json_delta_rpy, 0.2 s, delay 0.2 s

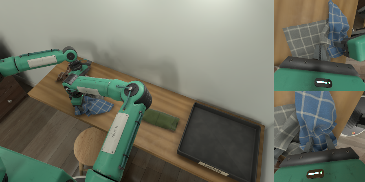R 532 77 16, 0 -1 -100, -95 -32 0, 42. L 644 102 55, -20 -36 -91, -98 14 16, 2. Base. Camera 85 -393 927, 57 18 -80, 31 -95 0

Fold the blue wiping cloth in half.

{"right": {"position": {"x": 0.3, "y": 0.5, "z": 0.5}, "rotation": {"roll": 0.4, "pitch": 0.0, "yaw": -0.1}, "grip": 0.31}, "left": {"grip": 0.00}}
